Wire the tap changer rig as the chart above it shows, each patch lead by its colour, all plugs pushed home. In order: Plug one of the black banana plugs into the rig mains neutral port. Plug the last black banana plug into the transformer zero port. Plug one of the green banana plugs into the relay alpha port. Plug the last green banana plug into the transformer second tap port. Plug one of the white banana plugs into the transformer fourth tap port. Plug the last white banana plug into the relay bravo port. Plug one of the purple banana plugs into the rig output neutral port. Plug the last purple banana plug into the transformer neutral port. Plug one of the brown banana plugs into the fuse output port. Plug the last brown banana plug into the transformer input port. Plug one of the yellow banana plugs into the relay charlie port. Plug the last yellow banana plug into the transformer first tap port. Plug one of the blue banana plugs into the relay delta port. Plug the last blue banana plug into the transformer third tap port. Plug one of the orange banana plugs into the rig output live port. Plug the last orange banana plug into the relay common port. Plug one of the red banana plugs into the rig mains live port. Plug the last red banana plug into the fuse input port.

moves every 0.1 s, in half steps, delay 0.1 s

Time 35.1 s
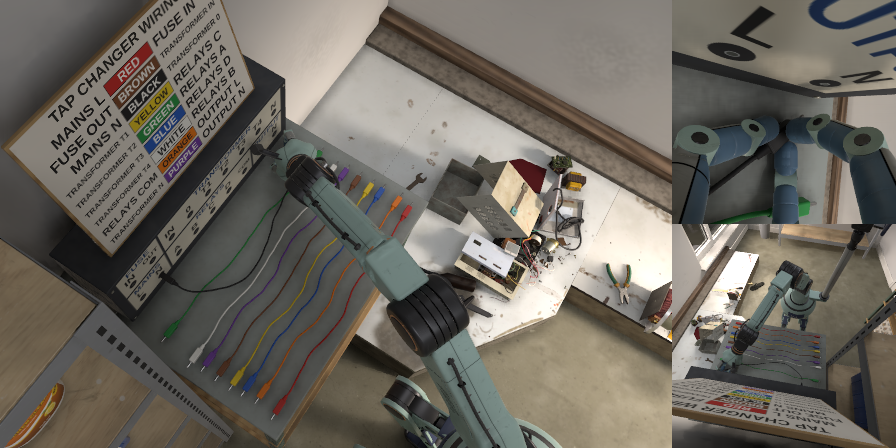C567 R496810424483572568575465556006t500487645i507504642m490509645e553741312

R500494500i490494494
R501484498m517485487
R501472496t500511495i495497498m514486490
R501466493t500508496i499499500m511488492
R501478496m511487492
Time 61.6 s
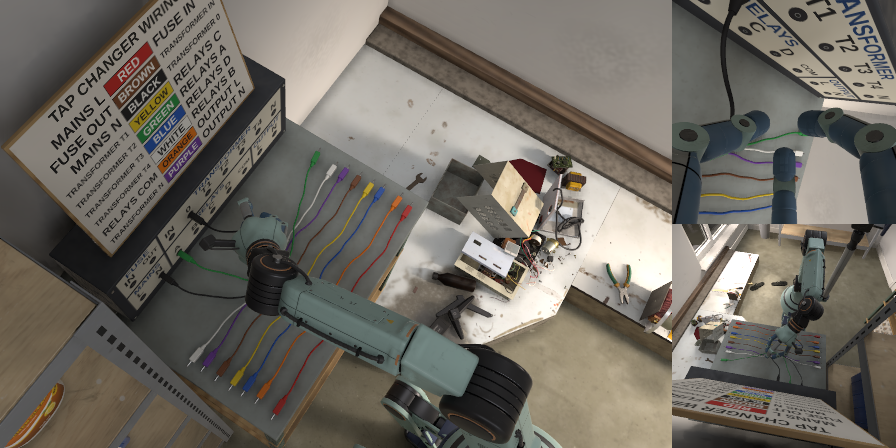C567 R481774368484567573560448561025t500479646i518510646m482511646e566718279

R544512567499536507500
R542514566499536507500
R539518564498536509500
R536524564498536509500
R533528564499536507500
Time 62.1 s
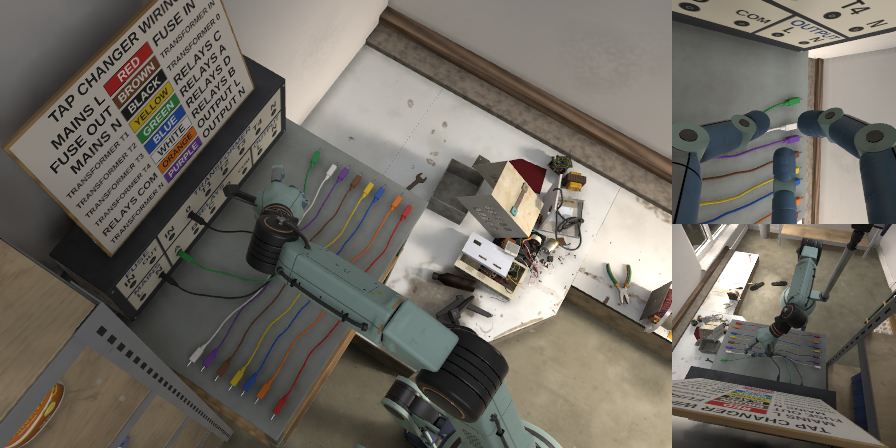C567 R494777387504568573581455537025t500479646i518510646m482511646e559723287

R529532563499536507500
R526538561499536507500
R522542560499536507500
R518546558499534507500
R515544550498530506500
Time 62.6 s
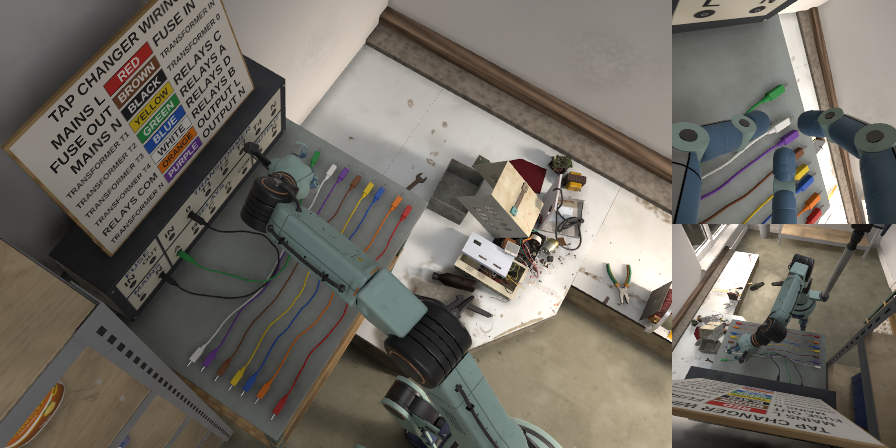C567 R502787404524570567592461507025t500479646i518510646m482511646e550735301

R512534537499522504500
R507520521500512503500
hold
R500500500
hold
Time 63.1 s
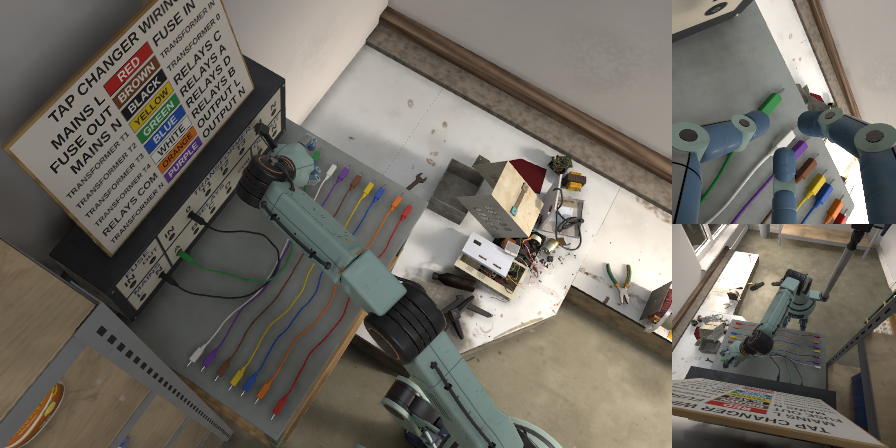C567 R505795412533572561593465491025t500479646i518510646m482511646e545746310

R500504503
R512522520500494500500
R523544536500488500500
R523552536500488500500
R516550528500492500500
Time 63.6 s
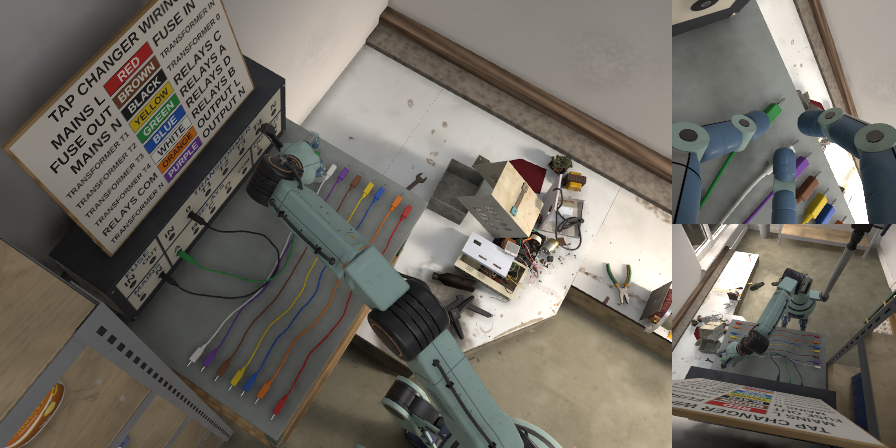C567 R508801417529572563594465496025t500479646i518510646m482511646e546745311

R509542515
R503534505500498500500
R502520501
R500510500
Rt500499501
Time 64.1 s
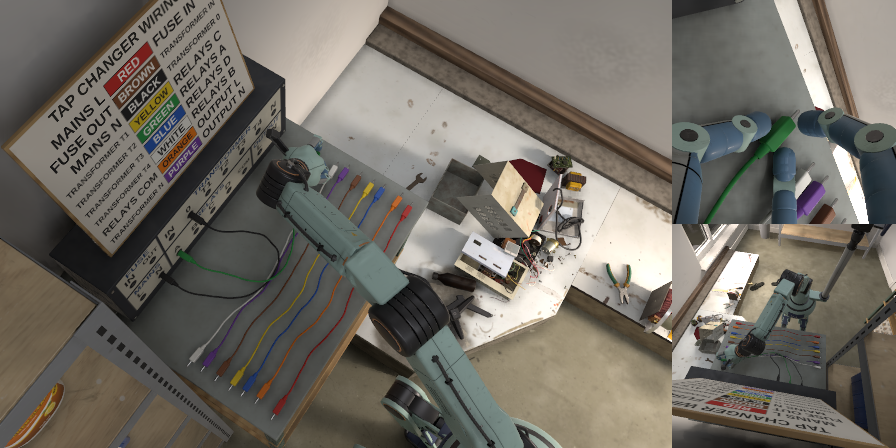C567 R510810420527572564594465499024t500481646i518510646m482511646e547747314

R502506501500500500500
Rt500502501i496498500m504497500
Rt500503501m507495500
Rt500503501m503497500
Rt500503501i496498500m504497500
Rt500498501i496498500m500499500
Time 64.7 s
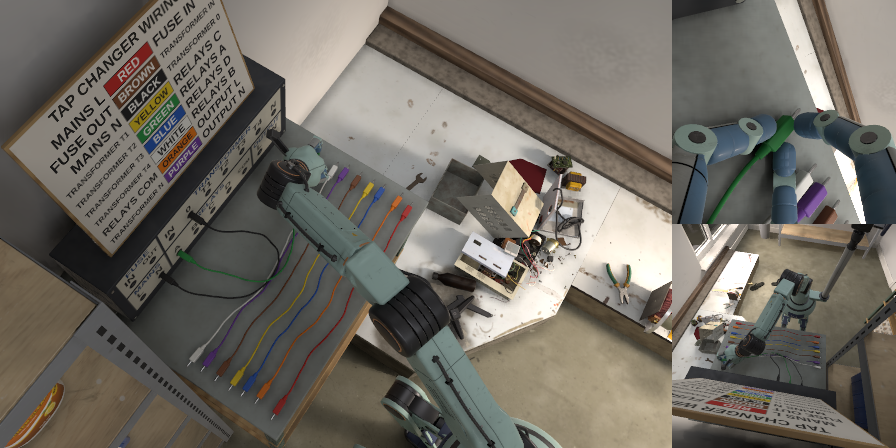C567 R510810420527572564594465499015t500485646i514508646m487508647e547747313

Rt500499500i499500500m501499500
Rt500506497i493496496m509494495
Rt500512494i486492491m516490490
Rt500516492i482489487m520488486
R500492500t500512494i490494493m515488490
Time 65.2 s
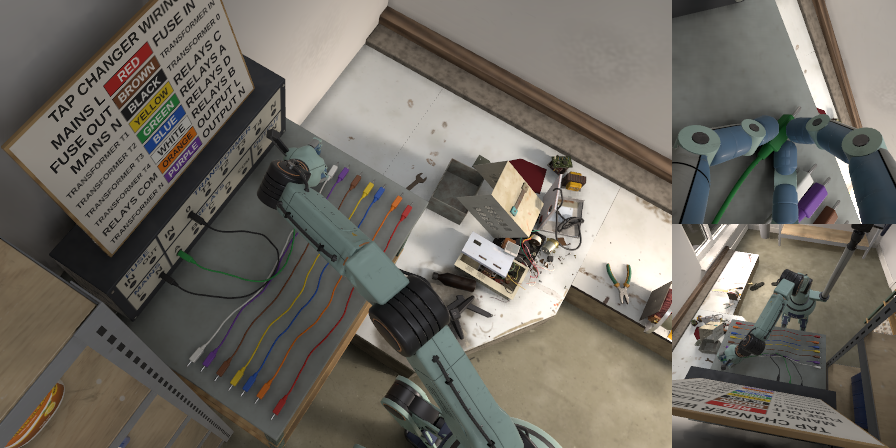C567 R510810420527572564594465499006t500487645i506504643m490508646e547747314

R500482497t500510495i495497497m513489491
R498472496t500509496i499499500m512488492
R497466495t500509495
R498478496m511488491
hold
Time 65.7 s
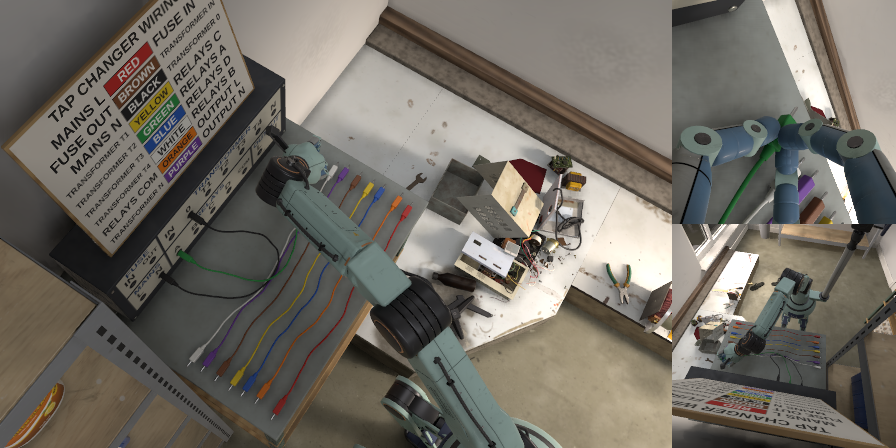C567 R510805419527572564594465499003t500488645i503502641m490508646e547745313

Ri500501500m510487491
Rm510487492
R500498497500498500500i499500500
R500488480500486500500m511486491
R500478462502472501500
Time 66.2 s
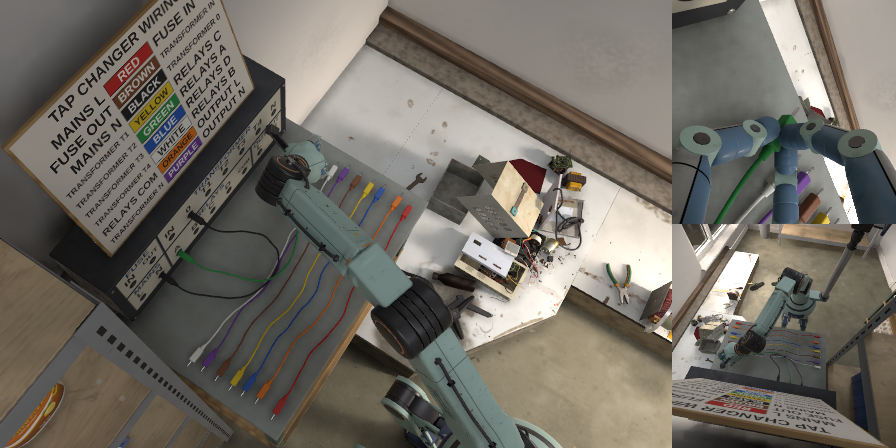C567 R510804419527572564594465500004t500488645i504503641m490508646e547745312

R499474453503466502500t500511494i498499499m512485490
R493476457502466501500t500513493i496498498m514484488
R486476459502466501500t500514492i495497497m516483487
R482474461502466501500t500515492i494497497m517483486
R478472463502466501500
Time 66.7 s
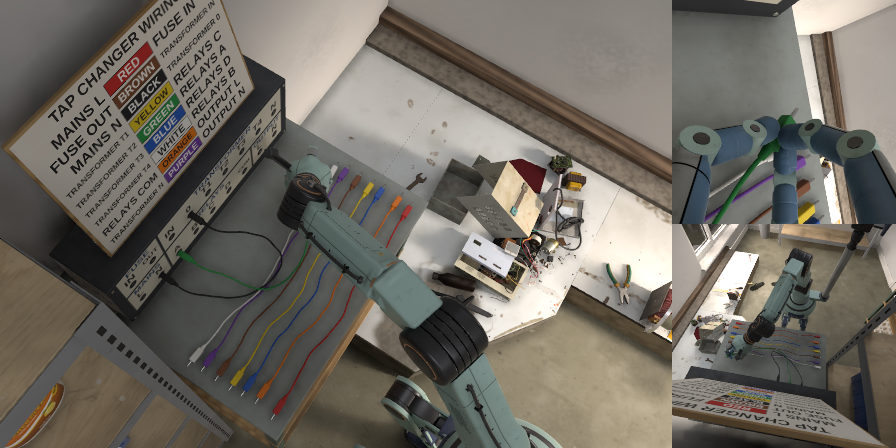C567 R507797408506570571590466527003t500488645i503502641m489507646e557729299

R475474467502466501500m516482486
R471474469502464501500
R471474469500464500500i496498497
R469474471500466500500
R468474470502466501500t499514492i497498498m515482487
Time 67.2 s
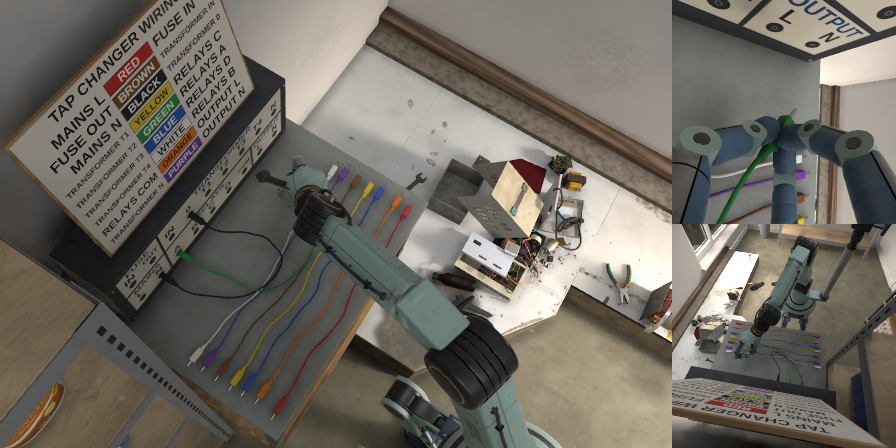C567 R499790399482569570577465554003t500488645i502502641m489507646e564722290

R468474470502466501500
R469474471502466501500
R469474471502464501500t499515492i497499499m516482486
R469474471502464501500t499514492i499500500m514483487
R467474474502464501500t499515492i498499499m516481486
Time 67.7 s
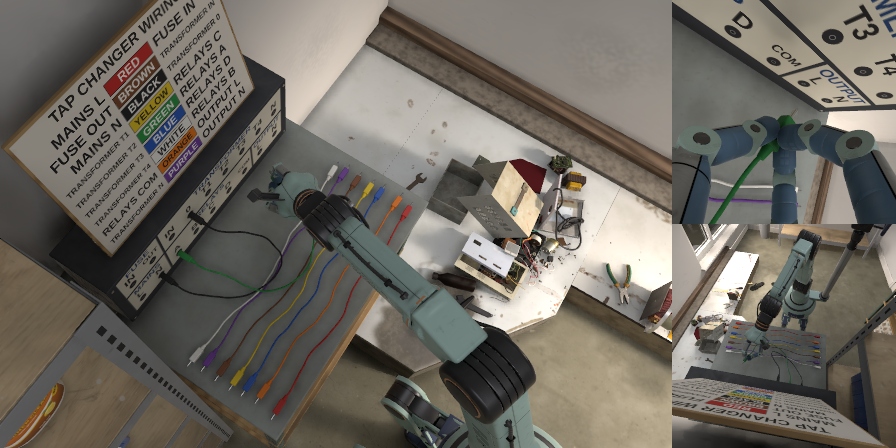C567 R490783390459567562555464575003t500488645i503502641m489507646e568718285

R462476478502464501500t499515492
R456484488503466502500t499515491
R452494500503470502500t499514492i499499500m515482487
R457500509502476501500
R466506514500484500500
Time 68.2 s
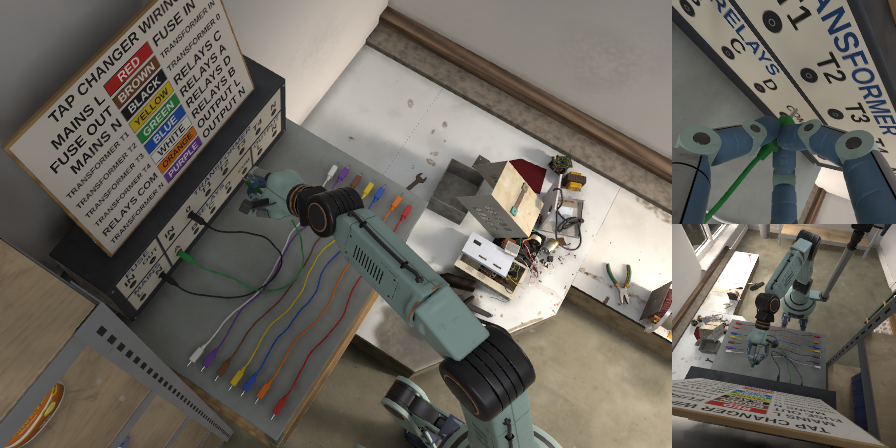C567 R479778386441565548530463588003t500488645i503502641m489507646e567719287

R481504511t499512493i503502501m513483488
R495502503502498501500t499510495i506503503m510487492
Rt499511494m511486491
Rt499509495i498499498m510490493
R500500500t499507497i497498498m508492495
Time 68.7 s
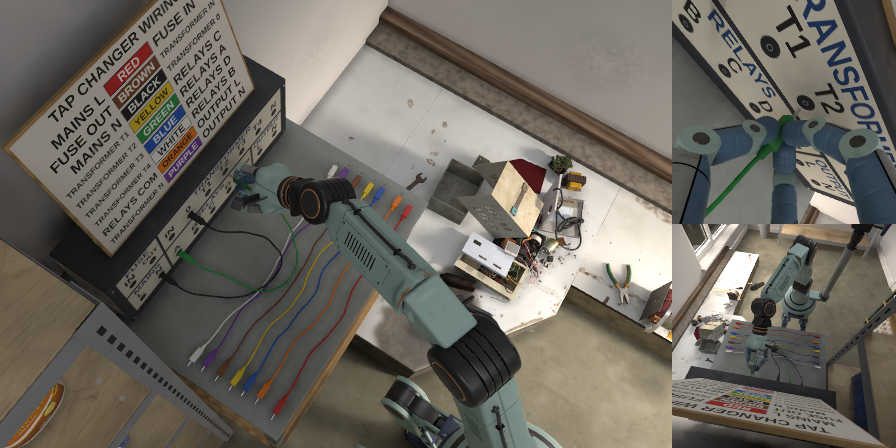C567 R474778388438565544524462589006t500487645i507504644m489507646e564722291

hold
Rm507490495
R499500502498498499500t499508496i503501501
R498498506497494495500t499509495i501500500m508488493
R498498509496494492500t500508496m507491495
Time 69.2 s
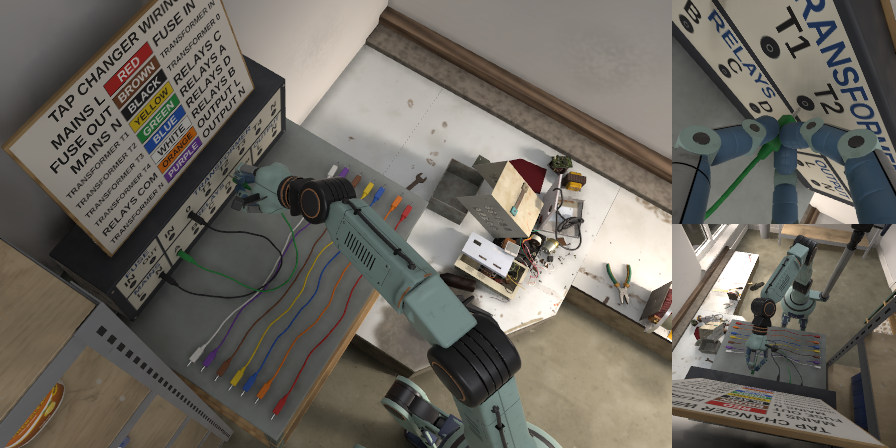C567 R474778388438565543523463590005t500487646i505503642m489507646e564722292

R497500508497496495500i499500499
R493500505
R493500505i499500500
R492500504
R491500505
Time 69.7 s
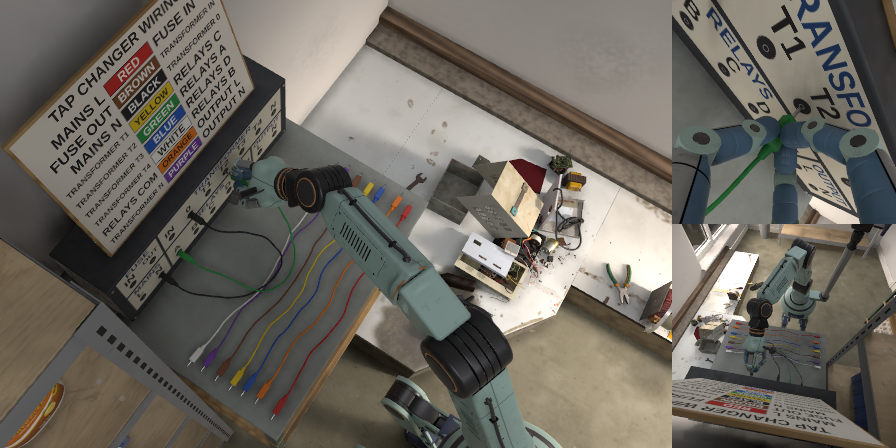C567 R473778389439569540519464591005t500487645i505503641m489508646e562724295

R491500505
Rm507490494
Rt500509495i497498498m509489493
Rt499511494i495497497m511487491
Rt499512493m513486490
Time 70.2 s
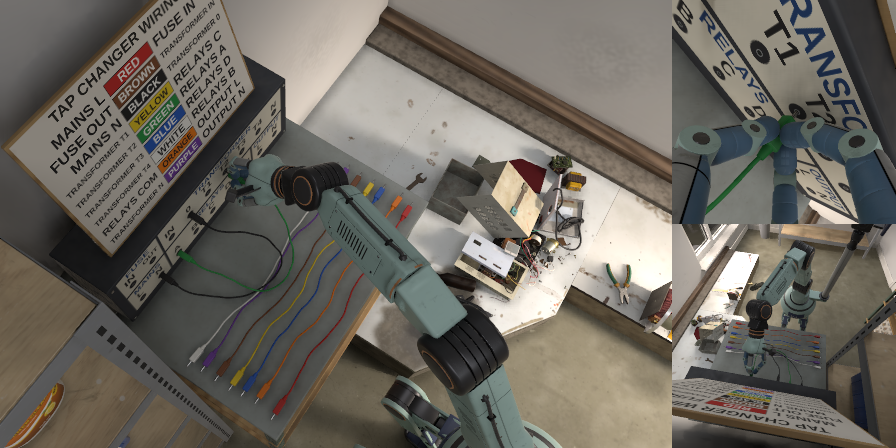C567 R471778390439569540519464591005t500487645i505503642m489507646e561725296

Rt499515492i491495494m516484487
R493502505t499517490i489494492m519482485
R489502507t499517490
R487504507500502500500t499517490
R485504509t499517490i491495494
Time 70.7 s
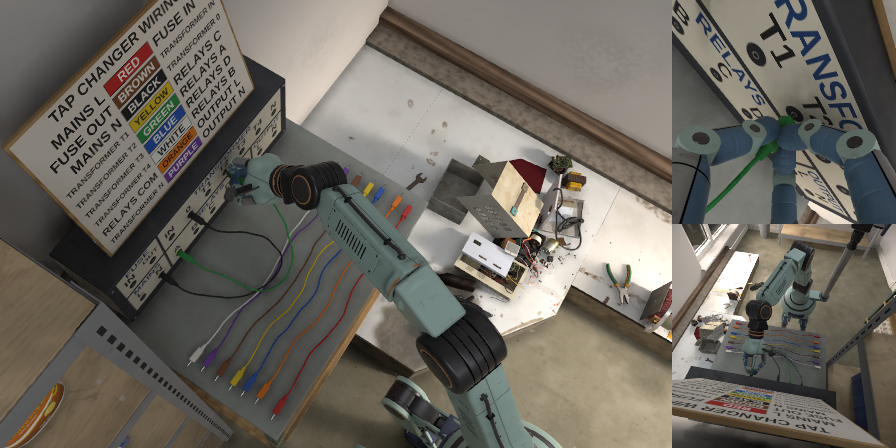C567 R470778391439568540519464591003t500488645i503502640m489506645e561726297

R484506510t499518490m520483484
R484506510t499518490i491495494
R487506507t499518489
R489506507t499519489
hold
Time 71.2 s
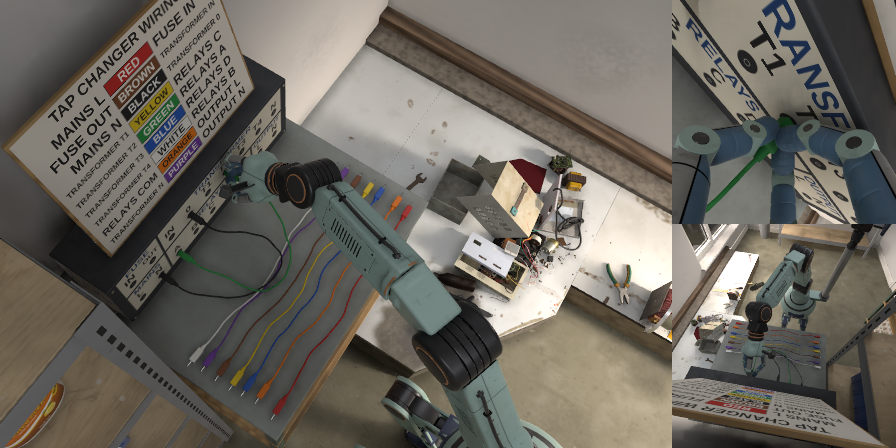C567 R469778392439569540520464591002t500487645i502501640m488506645e560727298

Rt499518489i492495495m521483483
R491506505t499512494i495497497m514488490
R496502502t500503498i499499499m504497498
R501500498t500499500i501501500m499501500
R504500498t500498500i502501500m498501500
R505500497t500499500m499500500
R509498495t500498500i503501501m499500500
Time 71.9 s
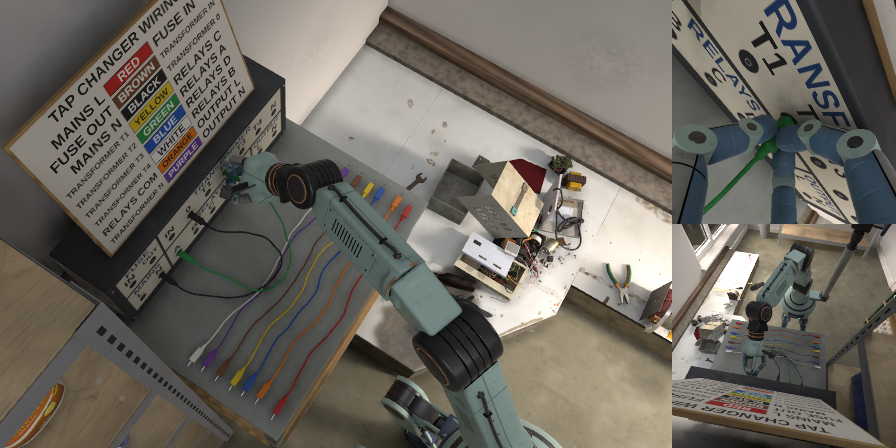C567 R469778391439568540520464591006t500485645i503501639m486508646e560726297

R515490491t500497500i503502501m498500500
R522480484t500498500m497500500
R530472481500504500500i504502501m498501500
R539466477498514499500t500499500i507504503m498502500
R541468476498524499500t500498501i509505505
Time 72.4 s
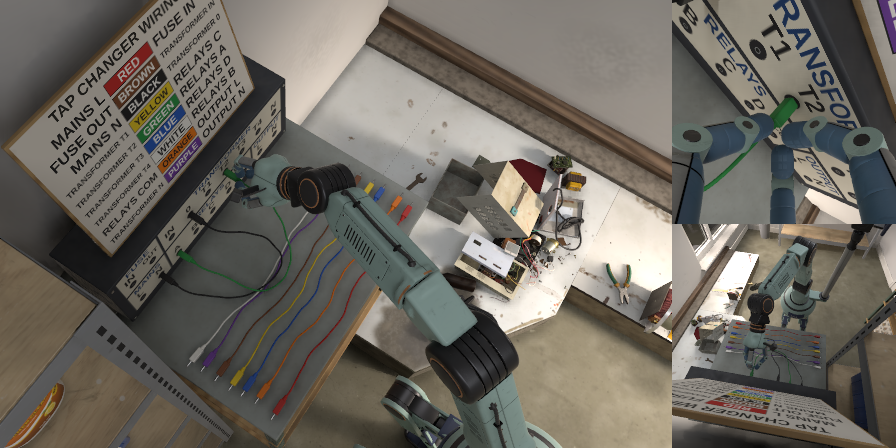C567 R475773388440568542523464590013t500483645i507504641m484508646e564723293

R540480485498532499500i508505505m499502501
R536494500498536499500t500498501i506504503
R533506513498536499500
R532510517498536499500i502501501
R534512519498538499500
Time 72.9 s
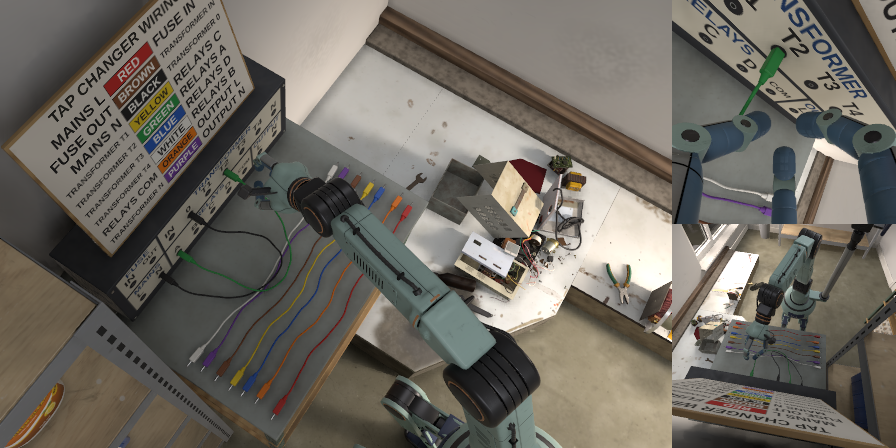C567 R486770387456569557549465580023t500480646i516510646m482510647e569718284

R534512519498538499500i501501501
R531514519498536499500
R531514519500536500500
R531514519500536500500
R532516517498538499500
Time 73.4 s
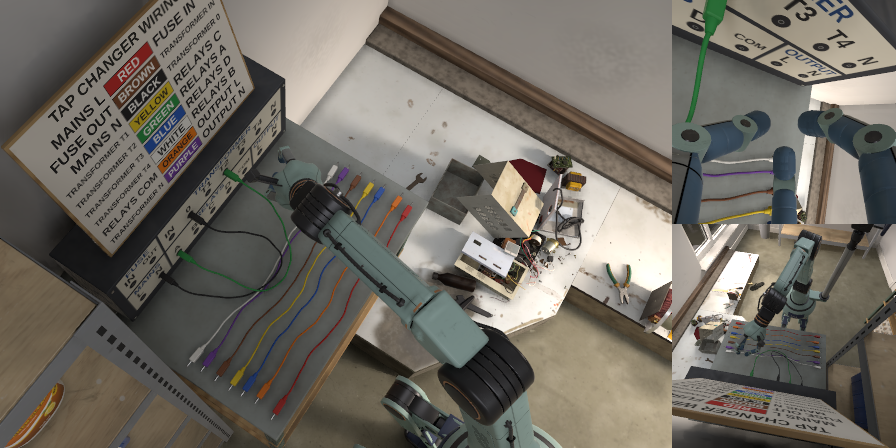C567 R496774393478570568573465559024t500480647i517511647m483510647e567719285

R531520519498538499500
R528520519500536500500
R529524518500536500500
R529528518498536499500
R526532518498536499500
